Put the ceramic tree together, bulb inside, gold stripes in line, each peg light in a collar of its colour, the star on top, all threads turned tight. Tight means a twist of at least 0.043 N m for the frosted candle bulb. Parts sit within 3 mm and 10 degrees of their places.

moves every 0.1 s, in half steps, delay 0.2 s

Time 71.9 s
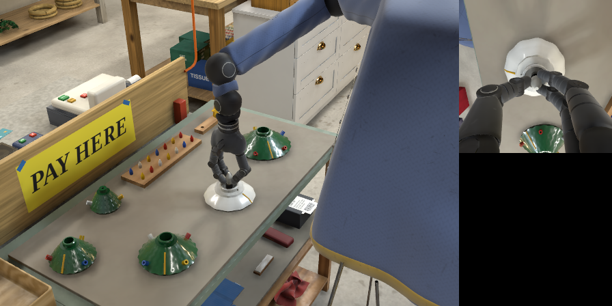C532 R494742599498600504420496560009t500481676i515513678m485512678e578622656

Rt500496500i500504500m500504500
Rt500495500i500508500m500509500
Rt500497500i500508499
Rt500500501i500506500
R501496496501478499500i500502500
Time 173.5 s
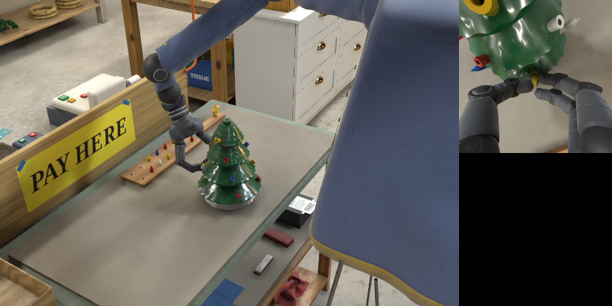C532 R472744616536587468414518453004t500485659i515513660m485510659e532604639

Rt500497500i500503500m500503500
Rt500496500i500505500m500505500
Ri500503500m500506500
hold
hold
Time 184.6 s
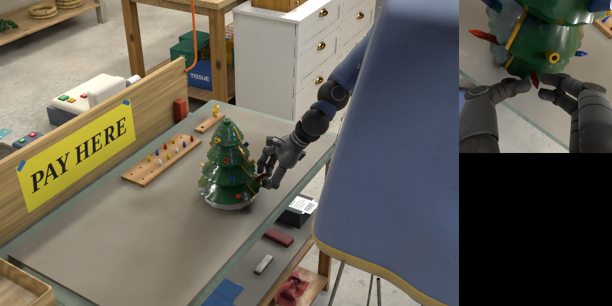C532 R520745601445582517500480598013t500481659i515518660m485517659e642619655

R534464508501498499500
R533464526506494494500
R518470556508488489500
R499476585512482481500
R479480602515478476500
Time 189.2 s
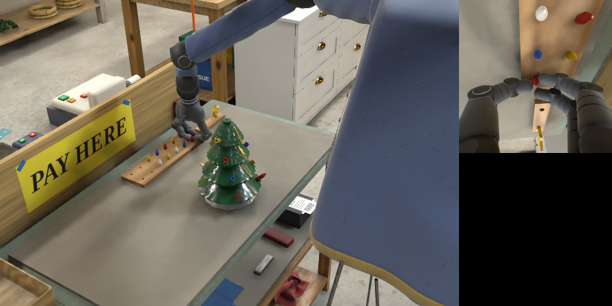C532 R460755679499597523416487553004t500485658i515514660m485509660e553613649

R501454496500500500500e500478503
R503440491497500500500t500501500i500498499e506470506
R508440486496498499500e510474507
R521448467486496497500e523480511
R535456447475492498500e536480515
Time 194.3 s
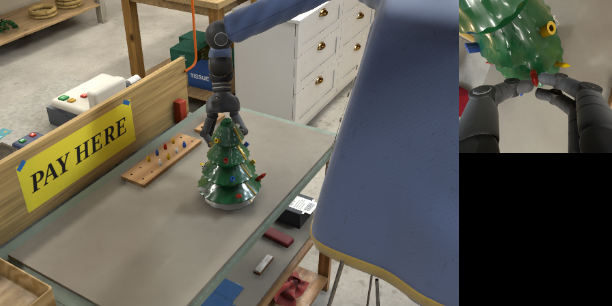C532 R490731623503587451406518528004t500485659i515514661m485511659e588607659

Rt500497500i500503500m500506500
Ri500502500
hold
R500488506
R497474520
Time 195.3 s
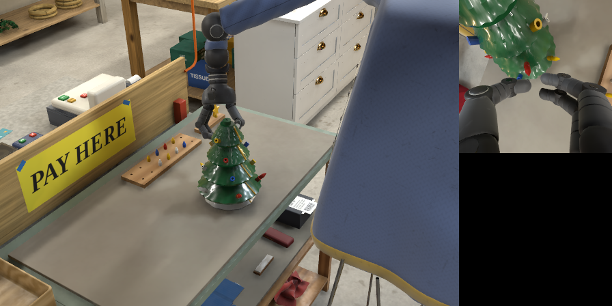C532 R484726632501590457405515528014t500481659i515518660m485518660e583603659

R399524544538494509500e409494479
R399524544541494509500e405492475
R399524544544492509500e405500469
R399524544544492509500e403508465
R397528543544492509500e402510458
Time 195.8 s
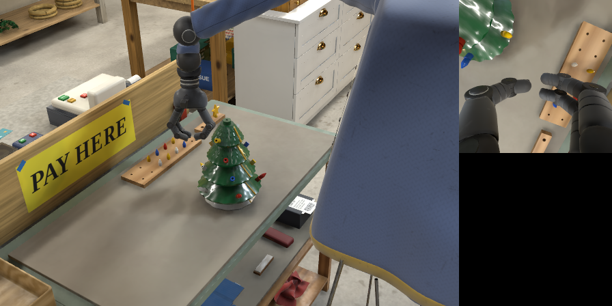C532 R457734645497599488403500524014t500481659i515518660m485518660e560602652

R400528543540494508500e400518454
R409524540534494505500e406522451
R430528529526496505500e429530459
R461528518516498504500
R485532507
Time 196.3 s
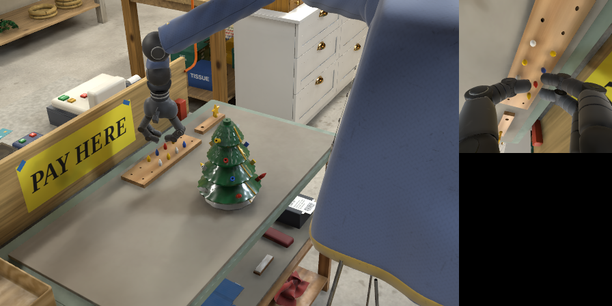C532 R432741656492598518402489517014t500481659i515518660m485518660e536605641

R497530500
R501520499
R501508499
hold
hold
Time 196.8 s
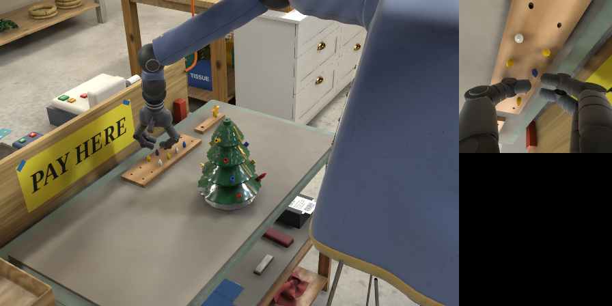C532 R430748658491598520402488516014t500481659i515518660m485518660e533610639

R501496496
hold
hold
hold
R501512499501500501500
R501526499
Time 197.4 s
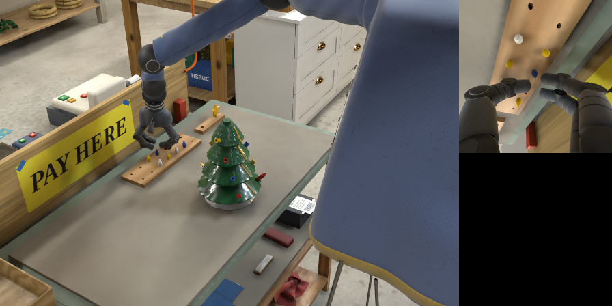C532 R430748658491597520402488516014t500481659i515518660m485518660e533610639

R500528497
R500518497
R501510496
R501504496t500505500i500496500m500496501
Rt500506500i500495500
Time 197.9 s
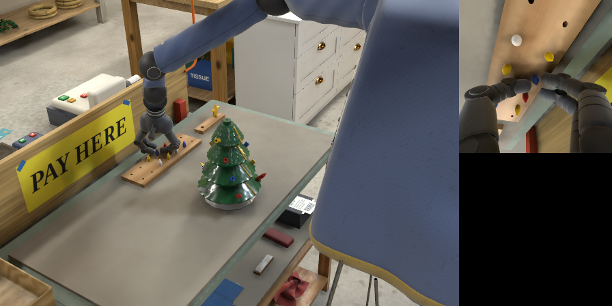C532 R430755658491597521402487516014t500481659i515518660m485518660e533614638

Ri500495500m500495500
Rt500504500i500495500m500495500
Rt500498500i500499500m500495500
Rm500495500
Rt500500499i500499499m500500499
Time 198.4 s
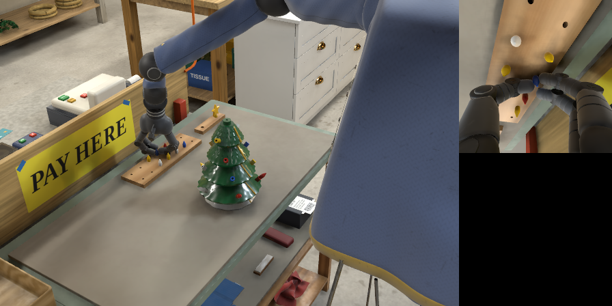C532 R430755658490597521402487516004t500486659i515515660m485511660e533615638

Rt500502499i500498499m500501499
R503494497e491498494
R503474497
R501450496
R504438487503494497500
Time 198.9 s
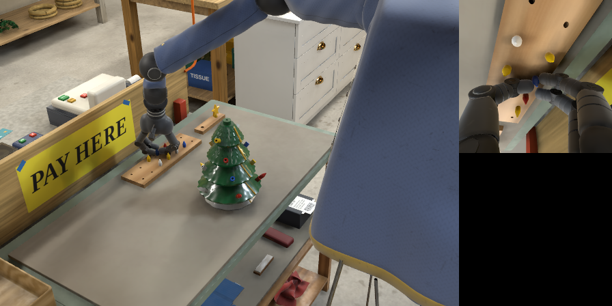C532 R430752658490597521402487516003t500486658i515514660m485510659e533613638

R507438476504486496500
R512444447506468491500e494454500
R521454423510450487500
R530460406511438483500
R535464403511434480500
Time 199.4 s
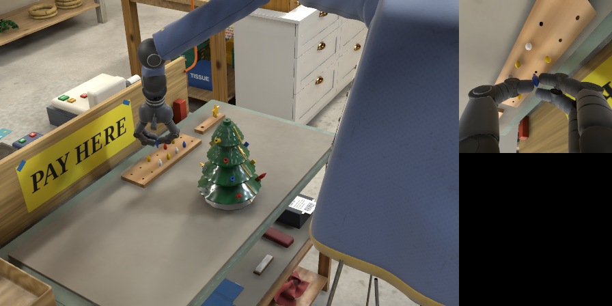C532 R433739648490597524401492493003t500486658i515514660m485510659e534600640

R535462403512434479500
R538464406512434479500e484480490
R538466406511432477500
R540468410512432476500
R540466410512434476500
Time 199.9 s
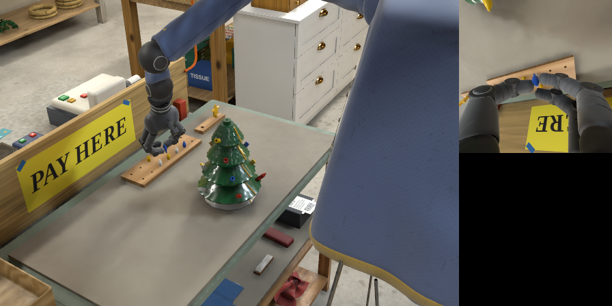C532 R443730623491595530424513436003t500486658i515514660m485510659e532590639

R538468409511434474500e461458468
R540470410511434474500e454458461
R541472409512436473500
R544474409511436472500
R548478407509436470500
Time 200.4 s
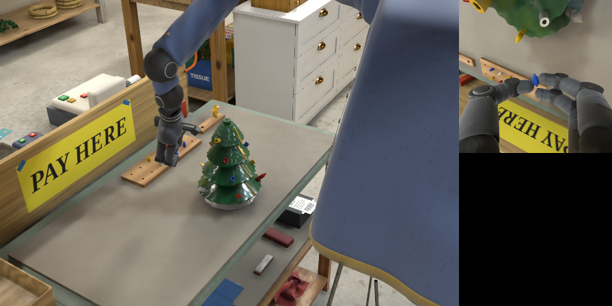C532 R453722600492593536479534408003t500486658i515514660m485510659e522578630

R555480411511436469500e444466443
R559482416512436470500e438458432
R567486420511436469500e444466434
R575492428509436467500e451480439
R581498439509438467500
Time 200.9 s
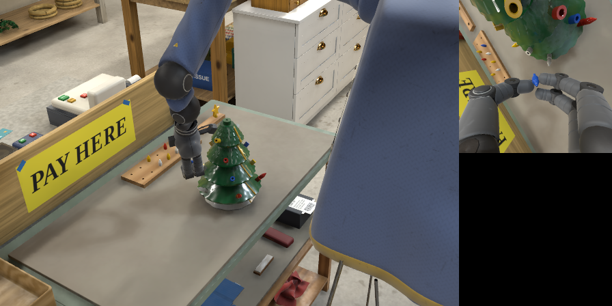C532 R469718578493591542544540420003t500486658i515514660m485510659e507568614

R587502453509440467500
R590506470511444469500
R587514484509452473500
R565520502504470482500e493520496
R538524515501488490500e506520514
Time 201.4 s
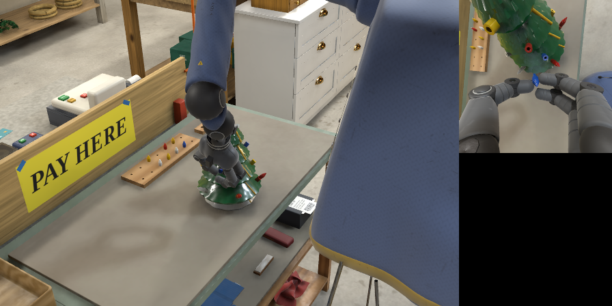C532 R493720568494588547589526462003t500486658i515514660m485510659e497569603

R516522521501496496500
R503520520
R497512511
hold
R501496496
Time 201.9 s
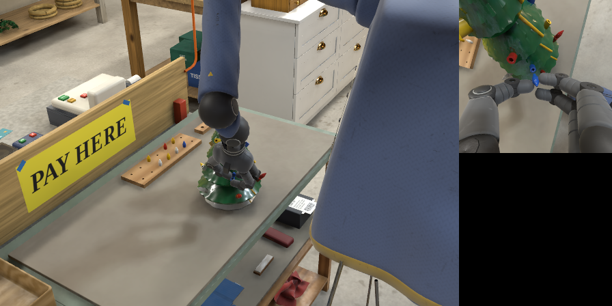C532 R496725573495588547591524465003t500486658i515514660m485510659e499573606

hold
hold
hold
hold
R500506506
R499512513
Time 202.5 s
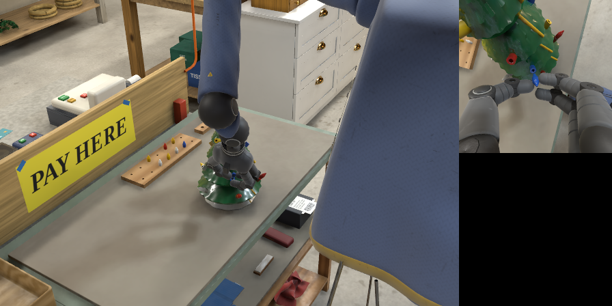C532 R496725573495588547591524465003t500486658i515514660m485510659e499573606

R500510511
hold
hold
hold
hold
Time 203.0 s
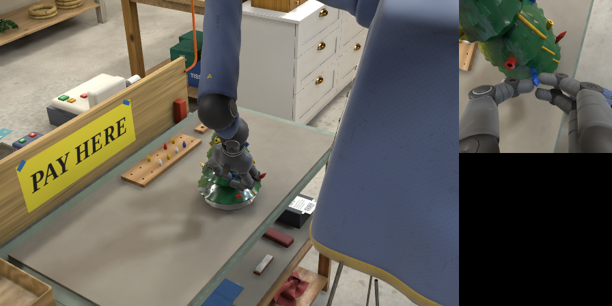C532 R496727575495588547591524465003t500486658i515514660m485510659e500574608

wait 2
R500500497
R499502496
R497504497
R499506499
R500506503
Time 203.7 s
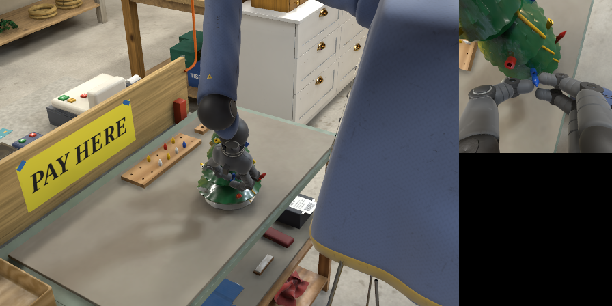C532 R496728575495588547591524465003t500486658i515514660m485510659e500575608

R501504504
R500504506
R500504503
R500502500
hold
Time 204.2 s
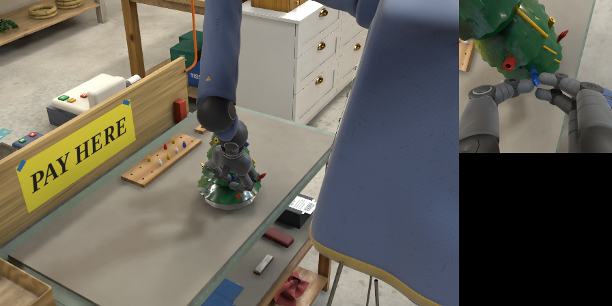C532 R496730577495588547591524465003t500486658i515514660m485510659e500577609

hold
hold
Ri500499500
Rt500499500i500501500m500501500
Rt500497500i500502500m500503500
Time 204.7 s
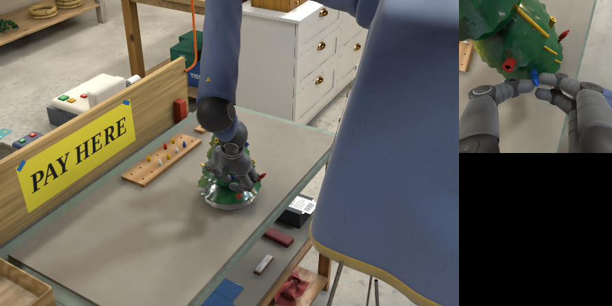C532 R495730577495588547591524465004t500486658i515514660m485510659e500577609

Rt500496500i500504500m500504500
Rt500496500i500504500m500504500
Ri500501500m500505500
hold
R501494496
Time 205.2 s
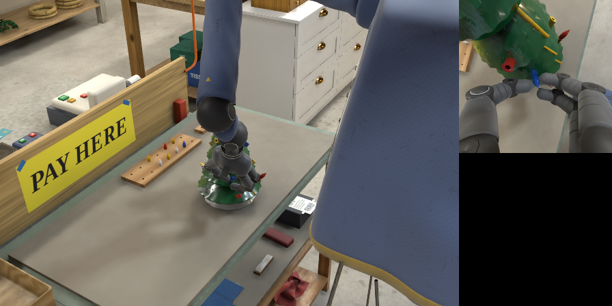C532 R495730577495588547591524465012t500481658i515518660m485515659e500577609

R503482483
R502468469
R485462463497506503500
R461462468493512507500i500501500
R430468483486522514500e533466529
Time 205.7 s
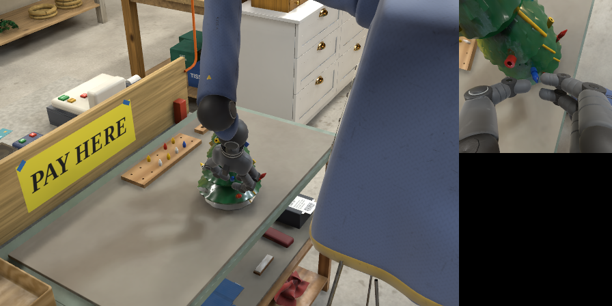C532 R496726573495588547591524465014t500481658i515517660m485518660e499573606

R410472501482530519500
R399476527478534520500
R396484547475534520500e585498585
R404494568475534520500e591510588
R414500581475536517500e593524588
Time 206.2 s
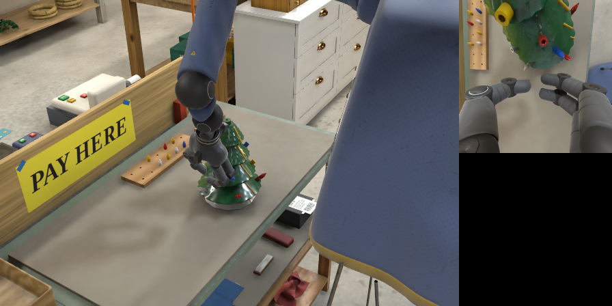C532 R474719573492593535575528440014t500481658i515518660m485518660e512567619

R424508590475536517500e596534585
R432516596473536516500e593542576
R439526600472538515500e582556565
R444532601473540513500e570558554
R446538601472540512500
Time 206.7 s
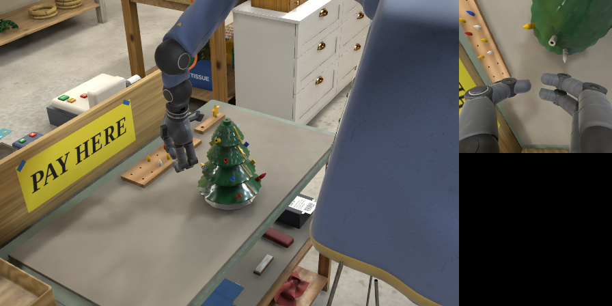C532 R452722596488598515547519414014t500481658i515518660m485518660e534575638

R448542600472538509500
R452546601473538507500
R456548600475538506500e523572517
R465548594479532505500
R473548582484524502500
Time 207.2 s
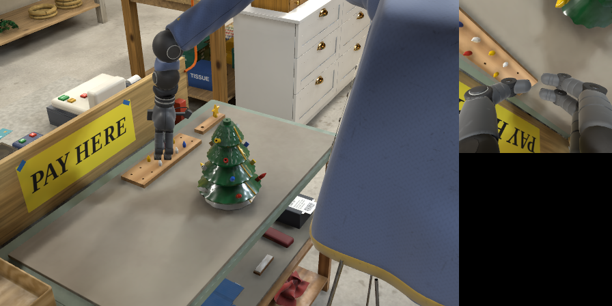C532 R438733623483598495512497401014t500481658i515518660m485518660e544592646

R484544557492514503500
R493538527497506503500
R500534508
R501528499e486524492
R501516496e487514493
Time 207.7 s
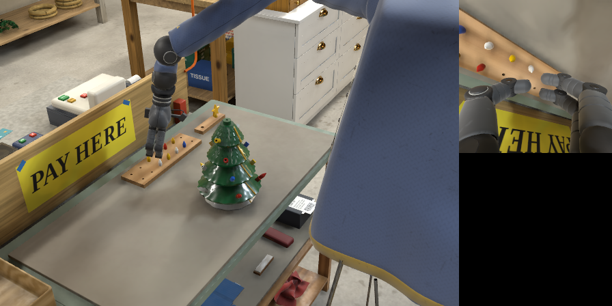C532 R432745638481597487497486401014t500481658i515518660m485518660e543604645

hold
R501498499
hold
hold
hold
hold
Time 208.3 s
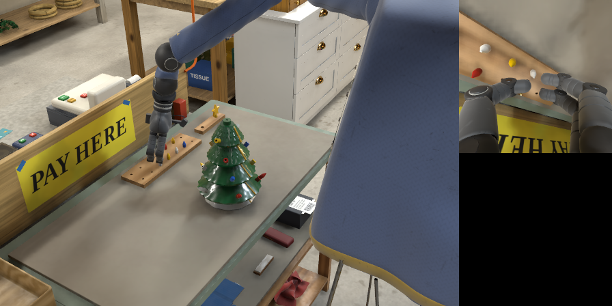C532 R432748639480597487497487401014t500481658i515518660m485518660e542604645

R499512499
R499526501
R500530500
R500520497
R500510497
Rt500504500i500496500m500497500
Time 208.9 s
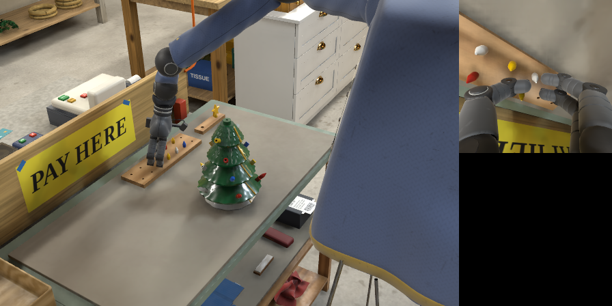C532 R432754639480597487497486401014t500481658i515518660m485518660e541609643

R503498497t500505500i500495500m500496500
Ri500495500
Rt500504500i500495500m500496500
R500498497t500498500i500500501m500496500
Rt500498500i500501500m500496501
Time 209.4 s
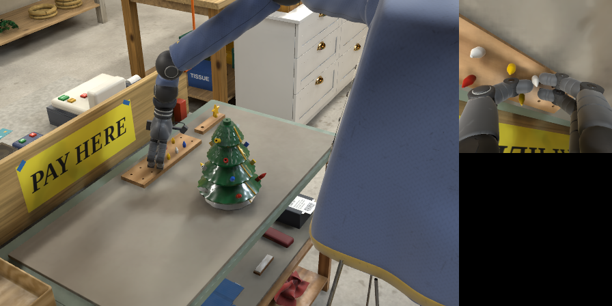C532 R432755639480597487497487401006t500485658i515514660m485514659e541609643

Rm500496501
Rm500495500
Rt500502499i500498499m500500499
Rt500502500
R500492497
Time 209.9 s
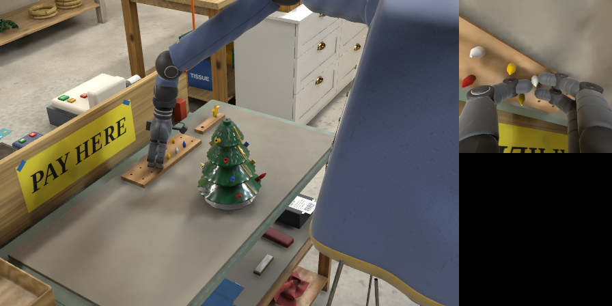C532 R432755639480597487497487401004t500484658i515514660m485508660e541609643

R501472499i500498500
R503450497
R506438491501502496500e501466501
R512438479501502490500e487462496
R526444453504504479500e466458484
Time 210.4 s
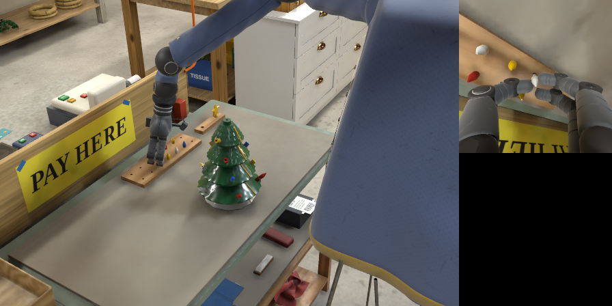C532 R432748639480597488496487401004t500485659i515513660m485510659e543604645

R541450426505506466500e442458468
R551446407506508456500e417458450
R558446400509510448500e400464434
R559444399512512445500e387472418
R563452397512510445500e388482411
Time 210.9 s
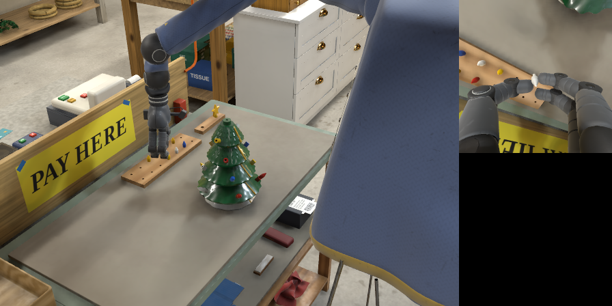C532 R442734623505600492488493401004t500485659i515513660m485510659e529591637

R555446403512508450500e394470408
R555456411511508457500e398458401
R546472438508506472500e428460425
R540494464504504484500e465490464
R535512487500502492500e488510489
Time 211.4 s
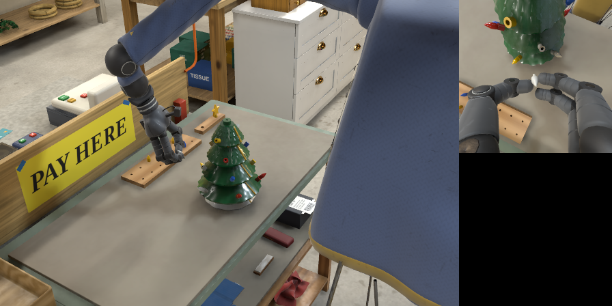C532 R459722598545589500479511403004t500485659i515513660m485510659e507580617

R527518498e497518500
R514512500
R503500497
hold
hold
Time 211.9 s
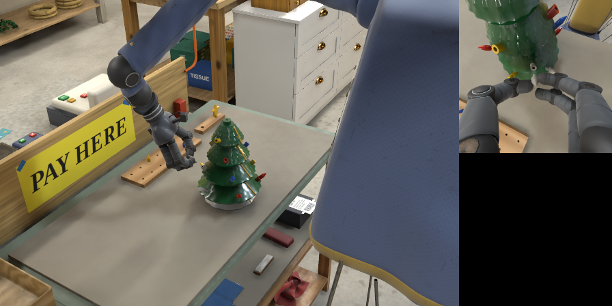C532 R465725596548588500479511403004t500485659i515513660m485510659e507581617

hold
hold
hold
hold
hold
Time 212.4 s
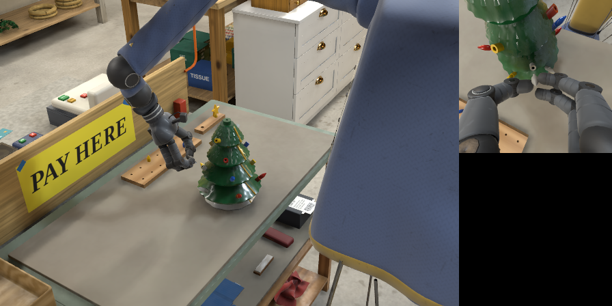C532 R465725596548587500479511403004t500485659i515513660m485510659e507581617

R508502497503498497500
R515506496503498494500
R518508495503498491500
R514506497504500493500
R508502497
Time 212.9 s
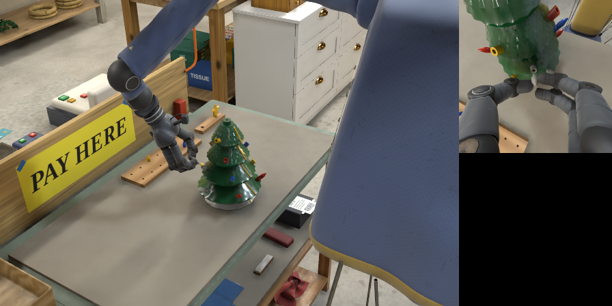C532 R468727596552585502481514403004t500485659i515513660m485510659e505583616

R504498499501500499500
hold
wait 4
R503500497
R503504497
R503506497
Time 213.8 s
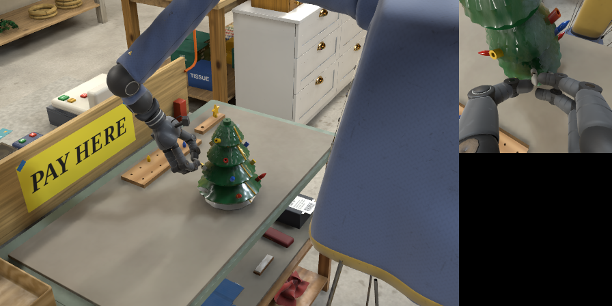C532 R468727596553585503481515403004t500485659i515513660m485510659e504584615

R503506497
R506506497
R510504498
R510504498
R507504498
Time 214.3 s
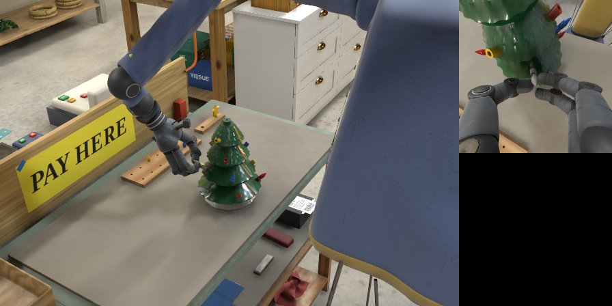C532 R469730596553585503481515403004t500485659i515513660m485510659e505585615

R506502497
hold
hold
hold
Ri500499500
